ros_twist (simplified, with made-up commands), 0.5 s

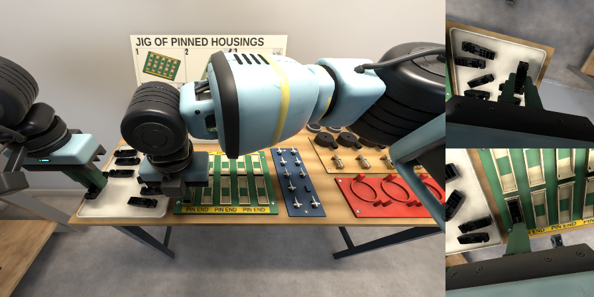R 395 81 32, 1 0 -100, 0 -100 0, 0. L 408 279 61, 0 0 -100, -1 100 0, 18. Base. Head 0 48. Camera 234 0 358, 68 0 -74, 0 -100 0

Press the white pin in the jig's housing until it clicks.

right_twist: {linear: {x: 0.000, y: -0.008, z: 0.039}, angular: {x: 0.01, y: 0.01, z: 0.00}}
right_gripper: {position: 0.000}
left_twist: {linear: {x: 0.002, y: -0.064, z: -0.001}, angular: {x: 0.00, y: 0.00, z: -0.01}}
left_gripper: {position: 0.013}
cmd_vel: {linear: {x: 0.000, y: 0.000}, angular: {z: 0.000}}
head: {pan: 0.00, tilt: 0.00}
